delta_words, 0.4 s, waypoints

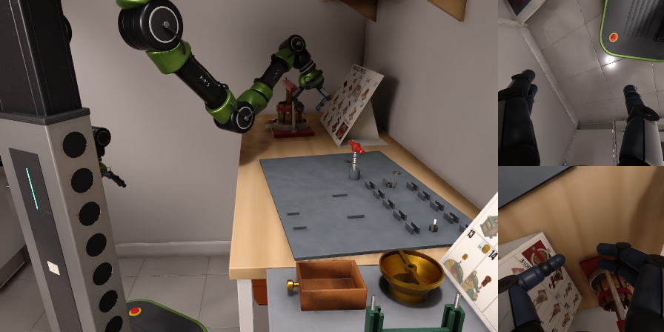R 214 312 1373, -1 99 12, -98 -3 21, 42, tips 0 -30 130, 12 29 131, -12 29 131. L -563 593 1288, 15 95 26, -49 30 -82, 126, tips 0 75 145, 12 -74 147, -12 -74 147. Base. Camera 1339, -1 36 93, 100 4 0

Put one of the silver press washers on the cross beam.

R right 52 down 56 near 117 tipnear 4 cw 10 close 22t500514493i500489496m500489495 L right 0i500500500m500500500 B500500500
